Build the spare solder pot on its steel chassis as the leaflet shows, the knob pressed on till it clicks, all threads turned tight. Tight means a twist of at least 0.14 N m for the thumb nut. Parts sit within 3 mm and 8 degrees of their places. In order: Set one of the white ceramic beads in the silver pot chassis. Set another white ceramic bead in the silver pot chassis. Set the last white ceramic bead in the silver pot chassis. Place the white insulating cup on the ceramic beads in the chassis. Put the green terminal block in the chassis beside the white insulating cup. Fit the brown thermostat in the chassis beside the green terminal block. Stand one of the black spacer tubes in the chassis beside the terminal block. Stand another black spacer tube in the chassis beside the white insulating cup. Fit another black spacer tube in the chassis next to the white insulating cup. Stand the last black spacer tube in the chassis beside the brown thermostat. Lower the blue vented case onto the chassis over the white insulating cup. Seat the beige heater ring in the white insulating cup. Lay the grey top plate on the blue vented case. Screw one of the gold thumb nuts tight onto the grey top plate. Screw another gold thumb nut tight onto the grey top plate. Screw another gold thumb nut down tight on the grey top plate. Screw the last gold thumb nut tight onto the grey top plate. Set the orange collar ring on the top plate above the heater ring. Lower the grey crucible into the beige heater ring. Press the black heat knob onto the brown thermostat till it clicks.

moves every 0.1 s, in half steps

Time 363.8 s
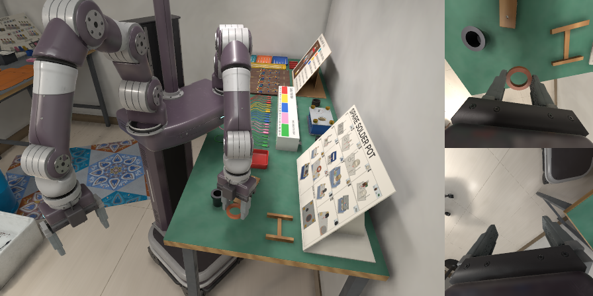C536 R416641352500600501570499572094e428529395 L509651385500600500583500444050e507551438

L545450564
L560482581
L565496588500498500500
L565498591
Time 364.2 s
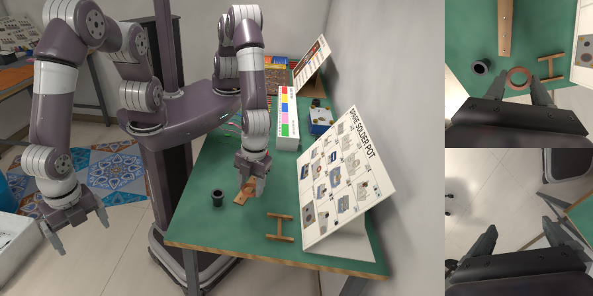C536 R416640352500600501570499572094e428529395 L521647401499600499583500444050e513539447

L565498591503498499500
L565500591
L565500591
L565500591501498498500
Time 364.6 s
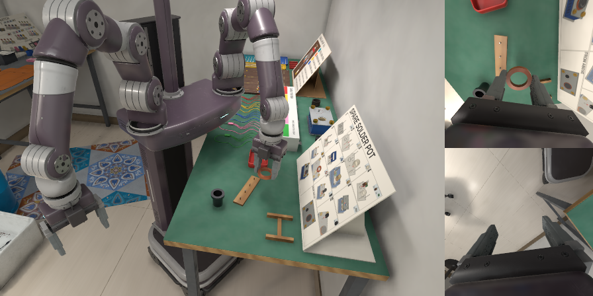C536 R416640352500600501570499572094e428529395 L535647420499600499584500445050e522533457

L566500589
L567498592
L565498591
L565500591501498498500
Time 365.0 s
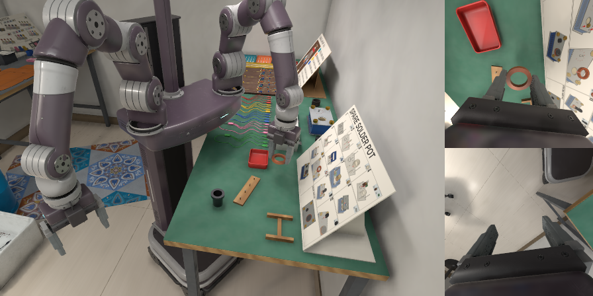C536 R416640352500600501570499572094e427529395 L550647439499600499584500446050e530529467

L565500591
L565500591
L566500594503498499500
L567498592
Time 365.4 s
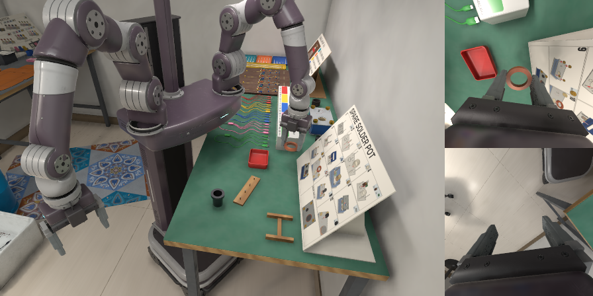C536 R416640352500600501570499572094e427529395 L564647458499600499585501447050e538528478

L565498591
L565500591502498497500
L564500593
L567498592
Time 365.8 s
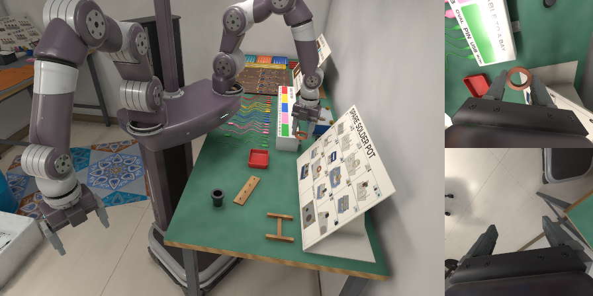C536 R416640352500600501570499572094e427529395 L578647477499600498585500448050e546528489

L567498592503498499500
L564500593
L564500593
L565498591
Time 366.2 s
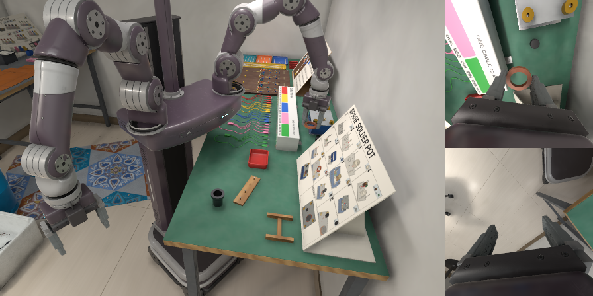C536 R416640353500600501570499572094e427529395 L592647495499600498586500448050e553531499

L565498591
L565498591502498497500
L565500591
L564502590503498499500
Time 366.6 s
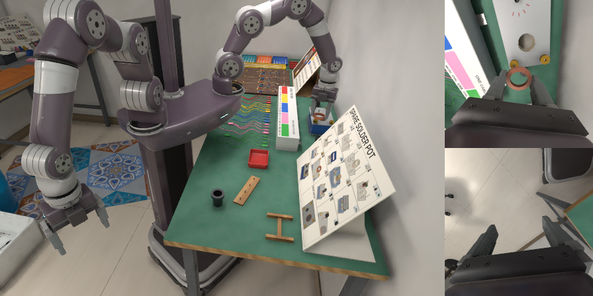C536 R416640353500600501570499572094e427529395 L606647514499600498586500449050e560536510

L556514580
L545530564
L526536538
L510534518
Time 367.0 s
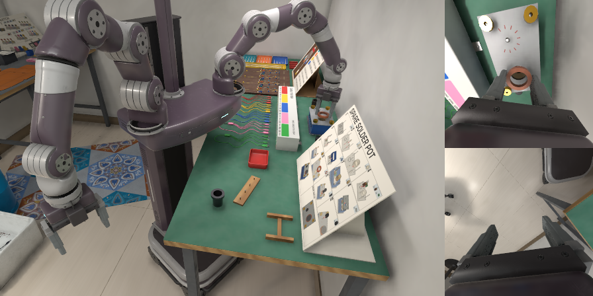C536 R416640353500600501570499572094e427529395 L614653525499600499586501449050e567544517

L501520506
L499506502
hold
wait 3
L498498499
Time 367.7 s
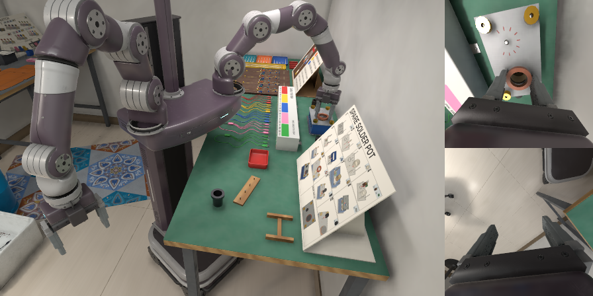C536 R416640353500600501570499572094e427529395 L614655525499600499586500449050e568546517

hold
hold
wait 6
L497502501
L497504501
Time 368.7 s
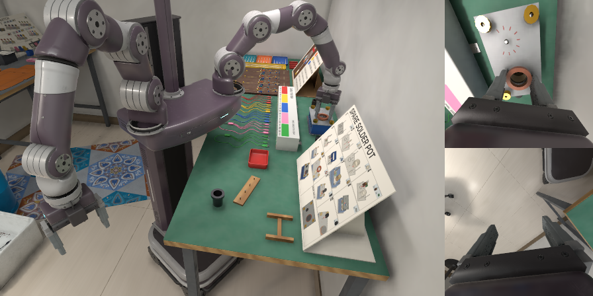C536 R416640353500600501570499572094e427529395 L614655525499600499586500449050e568546517

L497506501
L497508501
hold
L500500500500498500510
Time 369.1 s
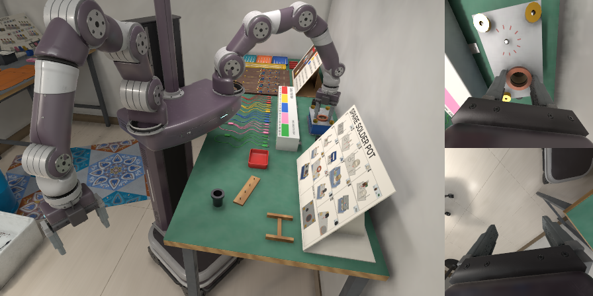C536 R416640353500600501570499572094e427529395 L614657525499600499586500449050e569547517

hold
hold
hold
hold
hold
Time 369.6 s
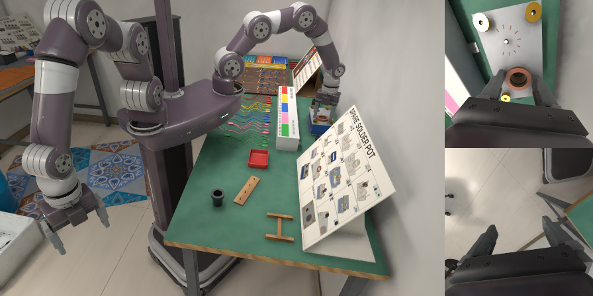C536 R416640353500600501570499572094e427529395 L614657525499600499587501450060e569547517

L497478501
L492460495
L475454472
L457460449
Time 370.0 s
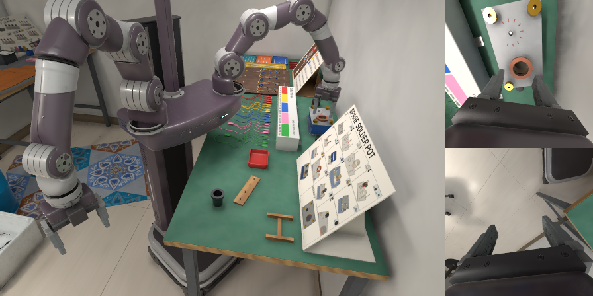C536 R416640353500600501570500572094e427529395 L610650521500600500587500450060e565541515

L441476432
L433492422500498500500
L430500420
L430502420499498502503
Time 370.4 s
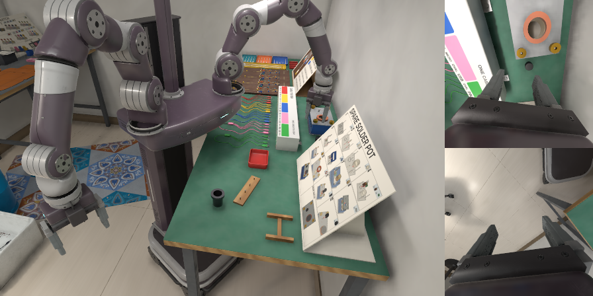C536 R416640353500600501570500572094e428529395 L596648504500600500587500451060e557533506

L432500421
L432500421497498501500
L430500420
L430500420499498502500
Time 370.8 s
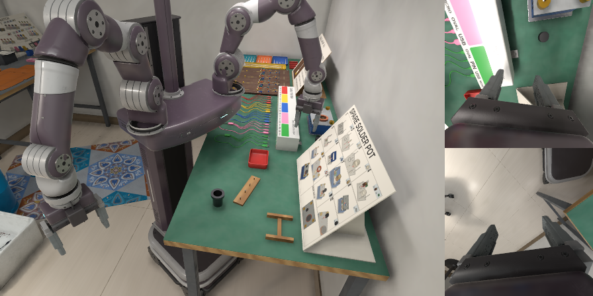C536 R416640353500600501570500572094e428529395 L581648487500600500588500453063e550529497

L430502420
L430502420
L429500422496498502500
L426500422
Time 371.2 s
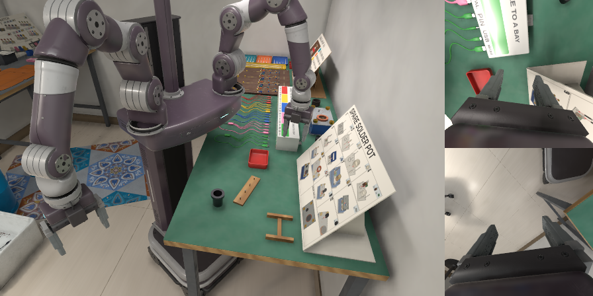C536 R416640352500600501570499572094e428529395 L566648470500600501589500454063e542527486

L425500424499498502500
L422500425499498502500
L423500427
L422500429496498502500
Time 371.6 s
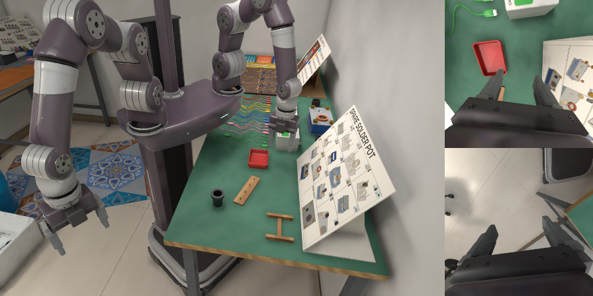C536 R416640352500600501570499572094e428529395 L550648454501600501589500455063e533526477

L418500431
L417500433498498503503
L419500434
L420500433498498503500
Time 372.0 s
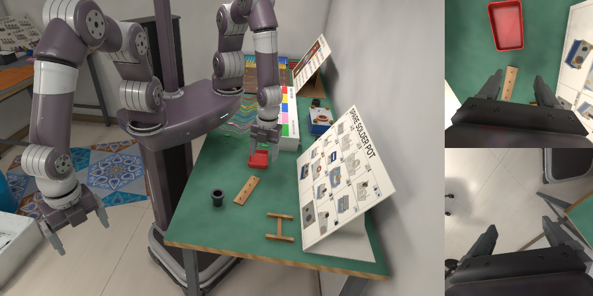C536 R416640352500600501570499572094e428529395 L533648440501600501590500456066e522527468

L417502433
L417500433
L417500433499498502500
L417500433
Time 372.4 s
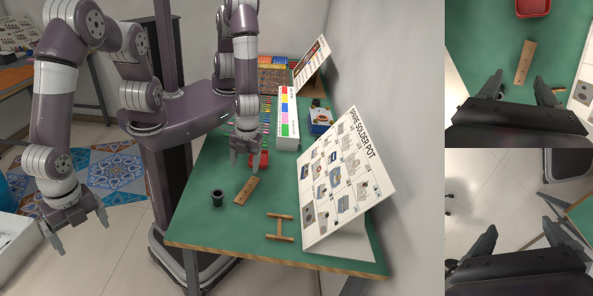C536 R416640352500600501570499572094e428529395 L515648425501600502591500458066e512530460

L419500434498498503500
L420500435
L424510440498498503500
L435520449
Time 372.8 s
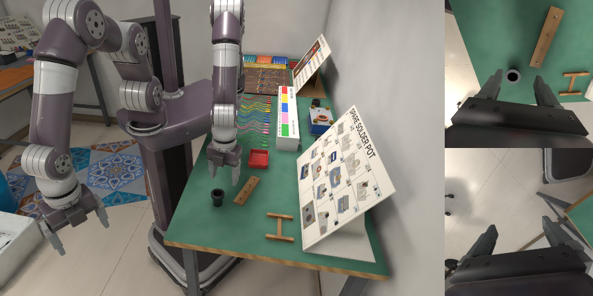C536 R416640352500600501570499572094e428529395 L499650412500600501591500459066e502535453

L459528467
L484528488
L497518498
L499506502
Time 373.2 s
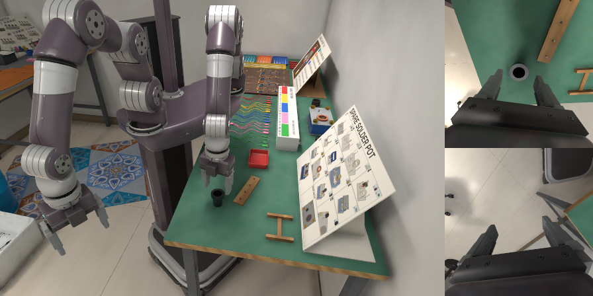C536 R416640352500600501570499572094e428529395 L495655409500600501591501459066e499540448

hold
hold
hold
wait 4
L502514501
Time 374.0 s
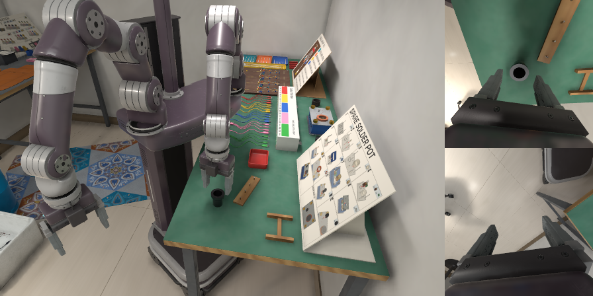C536 R416640352500600501570499572094e428529395 L495655409500600501591501459066e499540448

L502528501
L501532503
L501528503
L499516502
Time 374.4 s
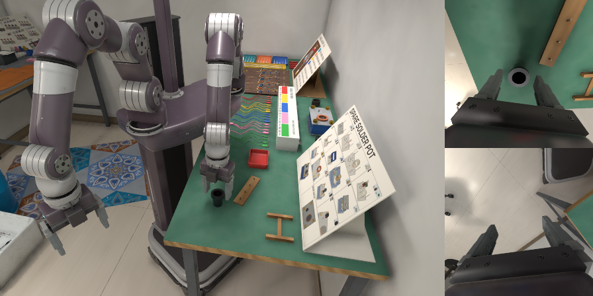C536 R416640352500600501570499572094e428529395 L495661409500600501591501459066e499544445

hold
hold
L501498503500500500497
hold
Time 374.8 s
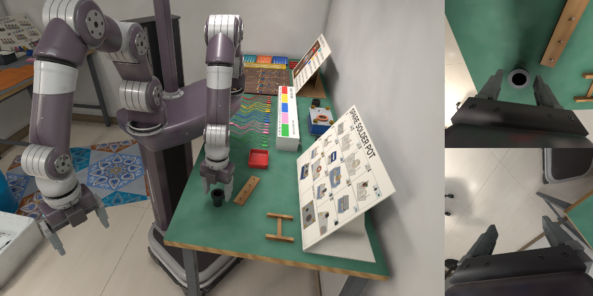C536 R416640352500600501570499572094e428529395 L495662409500600501591501459063e499545445

L501498503498500499497
hold
L501498503500500500497
hold
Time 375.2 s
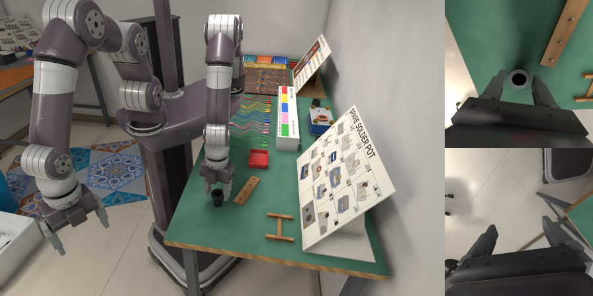C536 R416640352500600501570499572094e428529395 L495662409500600500591500459057e499545445

L499498502500500500497
hold
L501498503500500500497
hold
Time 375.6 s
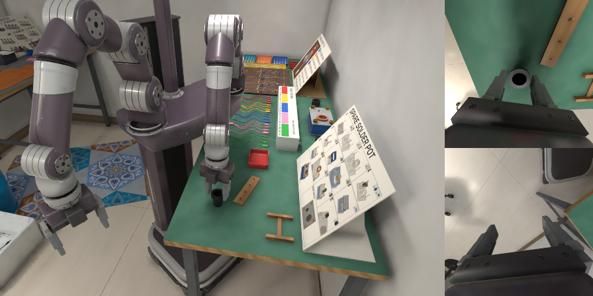C536 R416640352500600501570499572094e428529395 L495662409500600501591500459051e499545445

L501498503500500500497
hold
L500500500500500500497
hold
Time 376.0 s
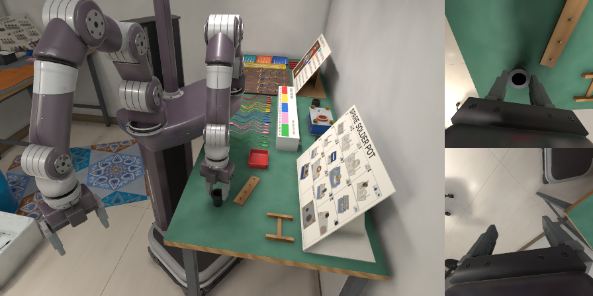C536 R416640352500600501570499572094e428529395 L495662409500600501591500459045e499545445

L501498503500500500497
hold
L501498503500500500497
hold
L499500502
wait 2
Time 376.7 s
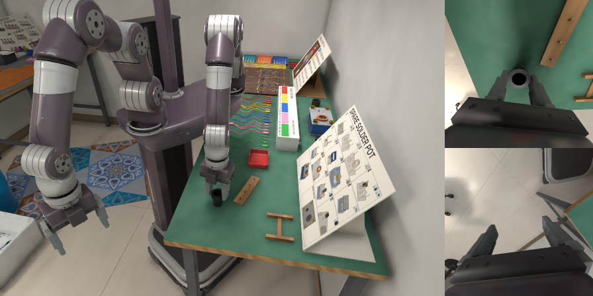C536 R416640352500600501570499572094e428529395 L495662409500600501591500459045e499545445

L501480503
L501456503
L499428502
L502410504
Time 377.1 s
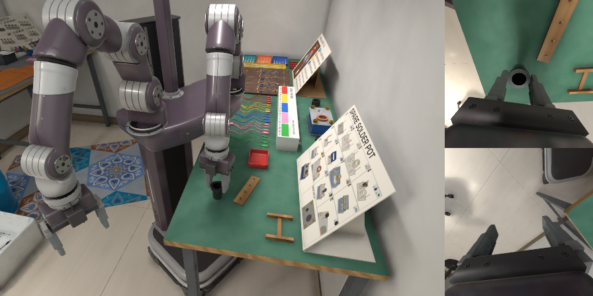C536 R416641352500600501570499572094e428529395 L495651409500600501591500459045e499539449

L519410519
L536424537500498500500
L555454556
L569482570
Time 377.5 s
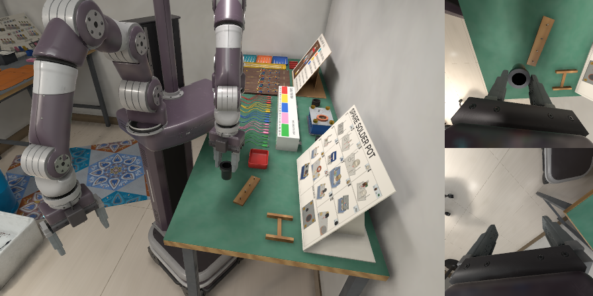C536 R416640352500600501570499572094e428529395 L504638418500600500591500460045e504527460

L575496576
L577498577501498498500
L577498577
L577498580
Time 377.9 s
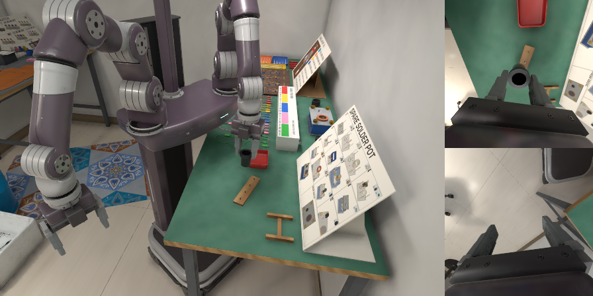C536 R416640352500600501570499572094e428529395 L520638434499600500592500460045e512522470

L577498580501498498500
L577498577
L577498577
L578498578
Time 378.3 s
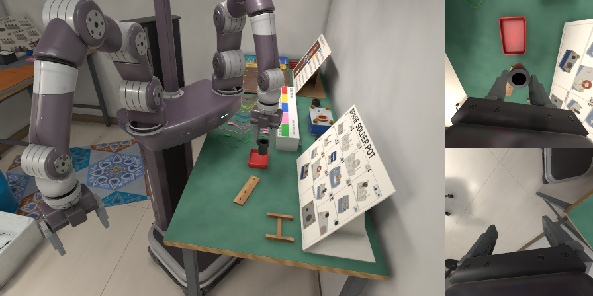C536 R416640352500600501570499572094e427529395 L537638450499600499592501461045e519520479

L578498578
L577498580502498497500
L577498580
L577498580503498499500
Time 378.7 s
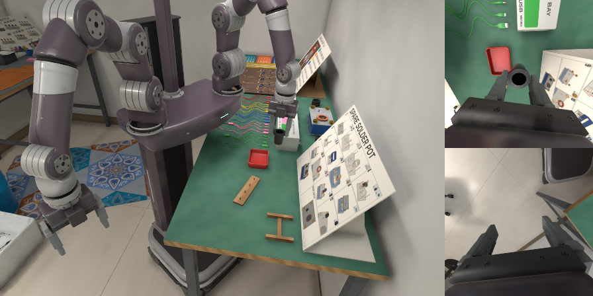C536 R416640352500600501570499572094e427529395 L553638466499600499592500462045e527519487

L577498577503498499500
L577498577502498497500
L577498580
L577498580
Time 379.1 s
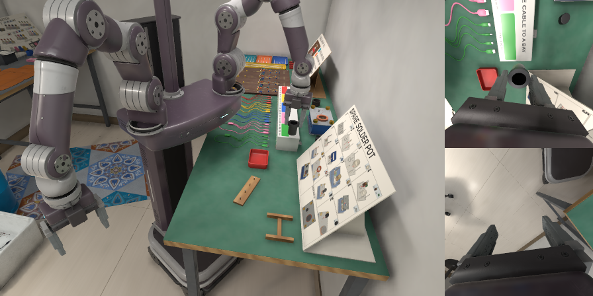C536 R416640352500600501570499572094e427529395 L570638482499600499593500463045e535520494

L577498580
L576498579503498499500
L578496578
L578496578502498497500
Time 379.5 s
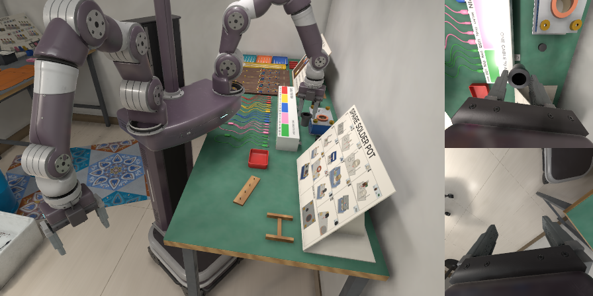C536 R416640353500600501570499572094e427529395 L586637498499600499593501464045e545523501

L576498579
L576498579
L576498579503498499500
L575498576
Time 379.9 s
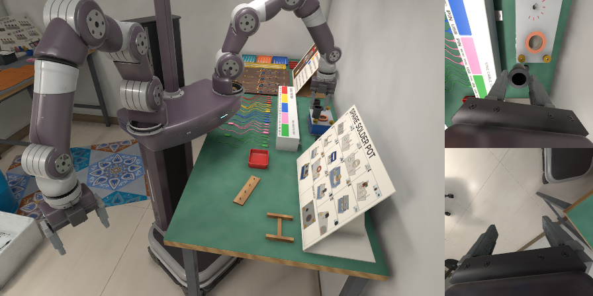C536 R416640353500600501570499572094e427529395 L603637514499600499594501465045e554529509

L571504571
L560512562
L538522541501498498500
L517528518
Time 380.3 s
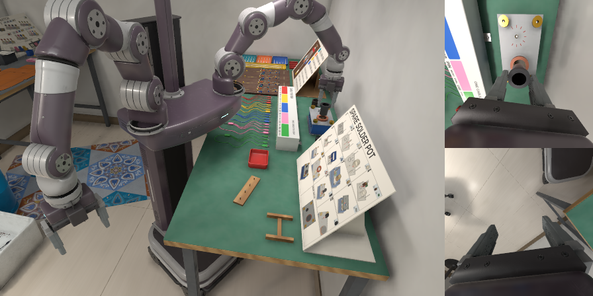C536 R416640353500600501570499572094e427529395 L614641524499600499594501466045e562536516

L504518505
hold
hold
hold
hold
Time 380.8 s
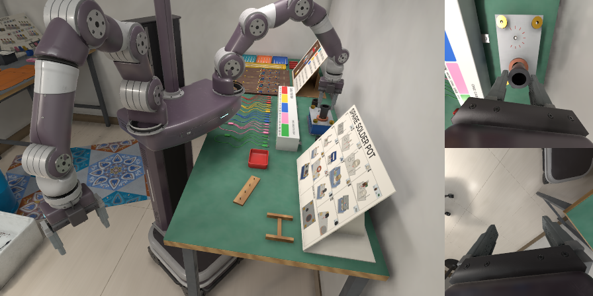C536 R416640353500600501570499572094e427529395 L614643525499600500594500466045e564538516

hold
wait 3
L499502502
L499504502501500498500
L497506501
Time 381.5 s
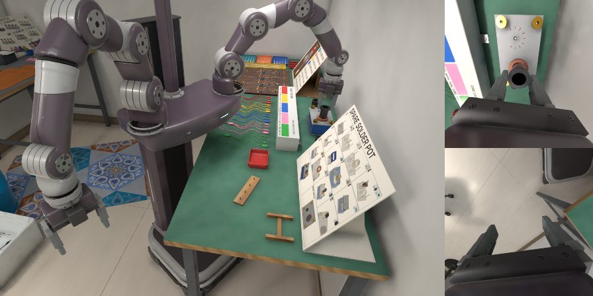C536 R416640353500600501570499572094e427529395 L614644525500600500594500466045e564539516

L497508501
L499512502
L500510500
L500510500
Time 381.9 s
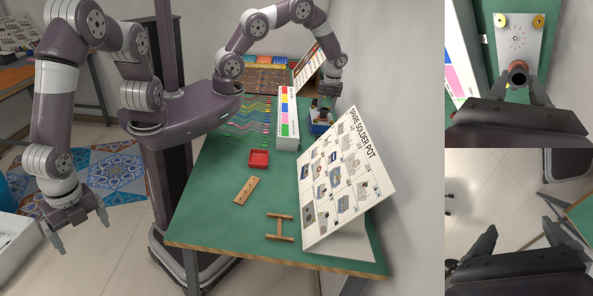C536 R416640353500600501570499572094e427529395 L614647525500600500594500466045e565540516

L499510502
L497510501
L497508501
hold
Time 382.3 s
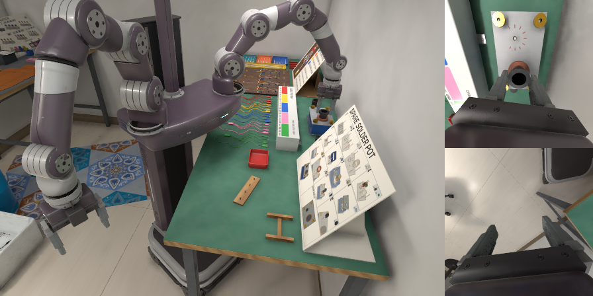C536 R416640353500600501570499572094e427529395 L614649525500600500594500466045e566542516

L499500502
hold
hold
L498508499
L498520499
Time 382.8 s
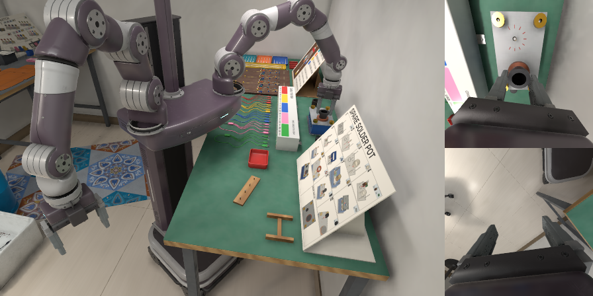C536 R416640353500600501570499572094e427529395 L614650525500600500594500466045e566542517

L499524502
L499520502
hold
L497502501498500499508
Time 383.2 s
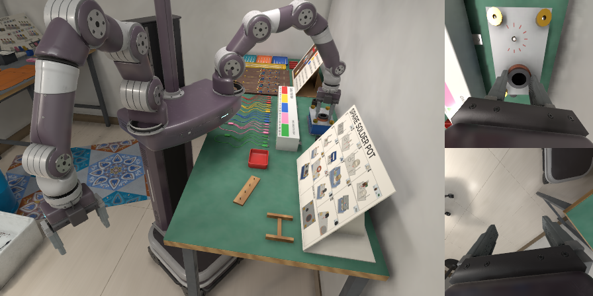C536 R416640353500600501570499572094e427529395 L614655525500600500594500466045e568545517

hold
hold
L500498500
hold
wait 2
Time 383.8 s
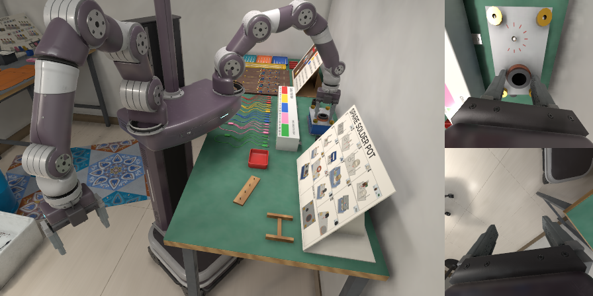C536 R416640353500600501570499572094e427529395 L614655525500600500594500466053e568545517

L497478498
L495462490500500500497
L484464462500496500500
L473478431499490502500
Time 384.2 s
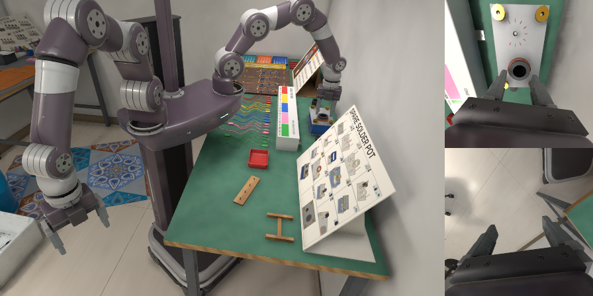C536 R416640353500600501570500572094e427529395 L612649521501600500594499467050e565541515

L467496413499488502500
L468516411499488502500
L475546435499492502500
L486568465499496502500
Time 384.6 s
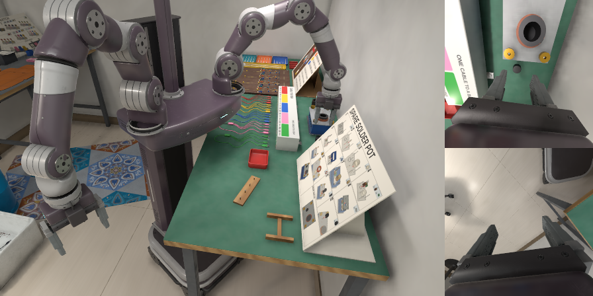C536 R416640352500600501570499572094e428529395 L606653504500600500597500475050e564540505

L494562487
L497542498
L497522501
hold
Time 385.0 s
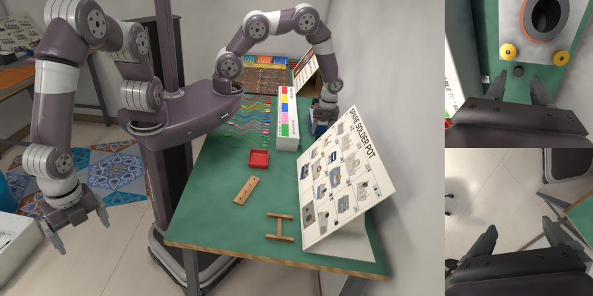C536 R416640353500600501570499572094e427529395 L606663502499600500597501475050e568547504

hold
hold
hold
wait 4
L499516502
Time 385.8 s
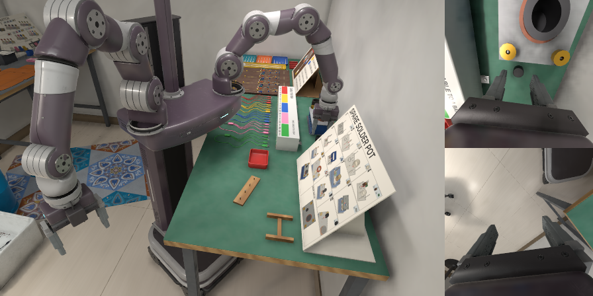C536 R416640353500600501570499572094e427529395 L606663502499600500597500475050e568547504

L498534503
L499540502
L499534502
L499518502
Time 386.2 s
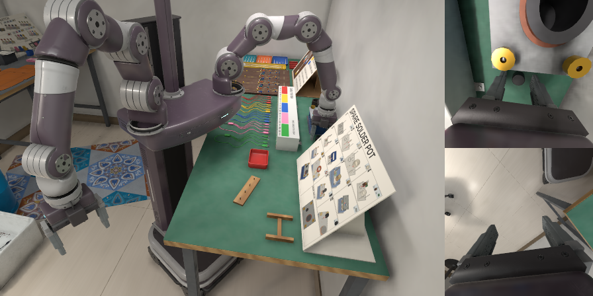C536 R416640353500600501570499572094e427529395 L605672502499600500597501475050e571553504

hold
L497498501
L497498501500500500460
L499498502500500500460
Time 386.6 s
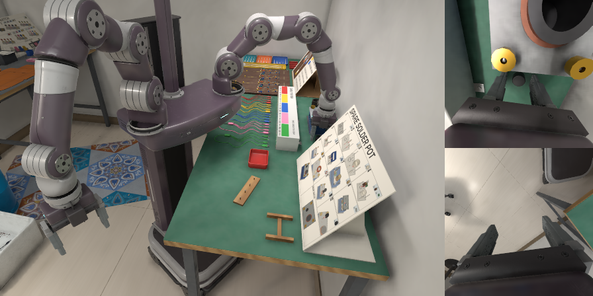C536 R416640353500600501570499572094e427529395 L605672502499600500597501475032e571553504

L499498502500500500460
L500498500500500500475
hold
L499500502
hold
